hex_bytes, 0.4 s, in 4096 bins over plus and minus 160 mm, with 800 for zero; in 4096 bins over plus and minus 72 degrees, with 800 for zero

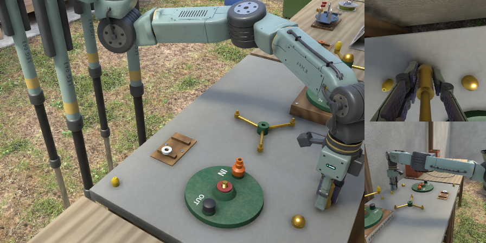R 310 588 534, 0 100 0, -63 0 -77, 26. Base. Camera 612, 0 58 81, 100 0 0

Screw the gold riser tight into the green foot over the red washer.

77685669F7FF80074AFD6800800800
